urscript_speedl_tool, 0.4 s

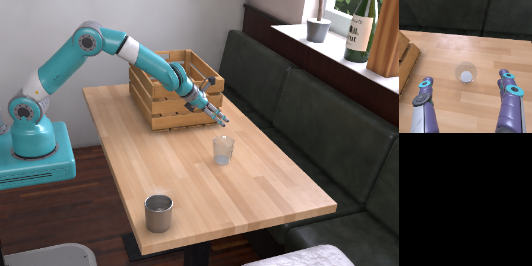R 86 638 1330, 61 70 37, 52 0 -85, 106, tips 0 -64 122, 10 63 123, -10 63 123. Camera 1600, 3 47 88, 100 -6 0

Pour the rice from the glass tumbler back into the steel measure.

halt
